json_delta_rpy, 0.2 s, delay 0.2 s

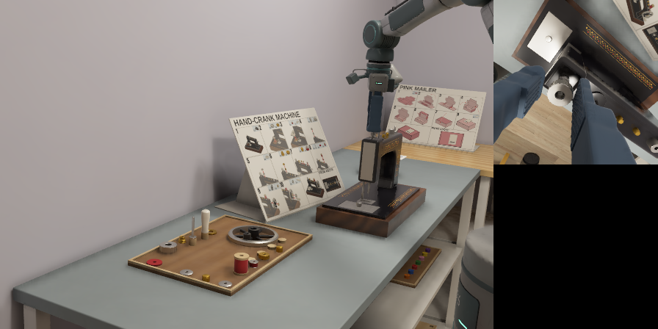R 327 -502 262, -1 1 -100, -3 -100 -1, 35. Base. Camera 498 1157 521, 10 -97 -23, -99 -11 5

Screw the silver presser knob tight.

{"arm": {"position": {"x": 5.2, "y": 4.1, "z": 0.2}, "rotation": {"roll": -0.1, "pitch": -0.3, "yaw": 25.5}}}
